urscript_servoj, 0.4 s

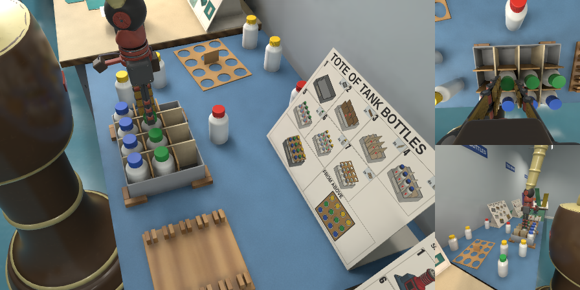R joints 23 7 63 98 -2 10 -21, 385 -150 131, 2 -1 -100, -1 -100 1, 31. Torso joints 375. Base. Camera 322 -855 777, 22 63 -75, 94 -34 0
servoj([0.3983, 0.1173, 1.1033, 1.7154, -0.0337, 0.1815, -0.3595])
rq_move(194)
set_torso([0.375])
set_base([0.000, 0.000, 0.0000])

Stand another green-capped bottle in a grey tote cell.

servoj([0.3984, 0.1270, 1.1091, 1.7079, -0.0352, 0.1704, -0.3576])
rq_move(167)
set_base([0.000, 0.000, 0.0001])
